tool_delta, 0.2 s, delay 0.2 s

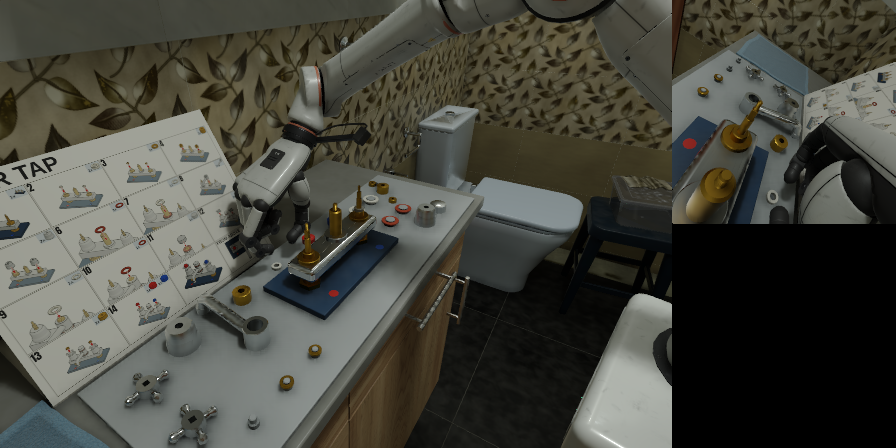R -111 408 594, -1 100 -3, -68 -3 -73, 17, tips 24 39 155, 24 94 156, 9 61 105, -14 57 94, -30 56 84. Base. Camera 453, -1 52 86, 100 2 0

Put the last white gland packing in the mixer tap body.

R497515525503498470501t500500500i500500500m500500500r500500499l500500500 B500500500
